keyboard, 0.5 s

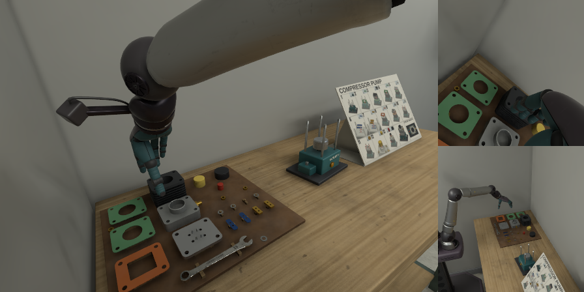R -157 219 376, 0 100 -1, -53 1 85, 96, tips 15 -9 124, 21 103 125, 4 104 125, -12 104 122, -28 102 103. Base. Camera 417, -3 40 92, 100 9 0

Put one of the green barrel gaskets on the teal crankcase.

> a47 f77 w20 e1
